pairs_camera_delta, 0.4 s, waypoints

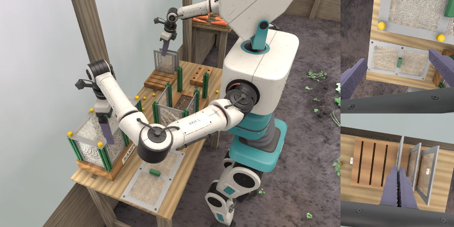R -37 -368 1585, -20 62 76, 40 -65 64, 3. L -211 52 984, 4 71 70, 7 -70 71, 128. Base. Camera 1025, -4 -71 -70

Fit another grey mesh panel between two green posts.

R: position x=-5 y=-98 z=-108 rotation rx=-0.4 ry=-1.8 rz=-1.8 grip=-3 | L: position x=+0 y=+0 z=+0
